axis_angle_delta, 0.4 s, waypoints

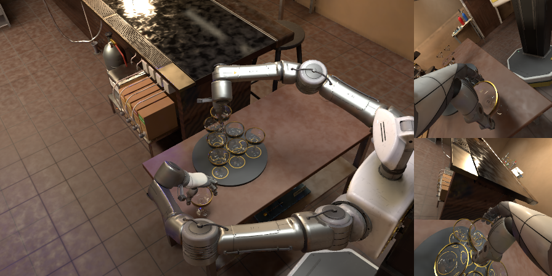R 766 1 236, 0 0 -100, 68 -73 0, 82, tips 11 3 134, 26 100 136, 7 103 136, -11 100 131. L 581 306 112, 0 0 -100, 29 96 0, 95, tips 10 4 134, 25 -107 136, 6 -108 135, -11 -107 131. Base. Camera -78 864 1368, 50 -46 -73, -72 -69 -5

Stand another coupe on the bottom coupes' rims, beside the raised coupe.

right position: 0.0 -0.1 0.0; rotation: 0.58 0.58 0.57 0.1; gripper: 8.4; thumb: 0.0 -0.1 0.0; index: 0.0 0.1 0.0; middle: 0.0 0.1 0.0; ring: 0.0 0.1 0.0
left position: 0.0 0.1 -0.3; rotation: 0.65 -0.74 0.18 0.1; gripper: 6.8; thumb: 0.1 -0.8 0.0; index: 0.0 1.1 0.0; middle: 0.0 0.9 0.0; ring: 0.0 1.2 0.0
base: 0.0 0.0 0.0
